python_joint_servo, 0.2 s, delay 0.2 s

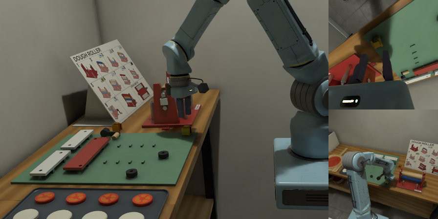R joints -36 24 -47 123 20 53 -31, 458 4 84, 2 11 -99, 31 95 11, 36. Torso joints 497. Base. Camera 189 1203 469, 25 -93 -29, -97 -23 -11
arm.servo_j([-0.621, 0.422, -0.828, 2.146, 0.354, 0.931, -0.541])
arm.gripper.move(0.036)
torso.move(0.497)
base.move(0.000, 0.000, 0.000)

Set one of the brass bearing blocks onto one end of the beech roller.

arm.servo_j([-0.697, 0.436, -0.838, 2.148, 0.248, 0.873, -0.525])
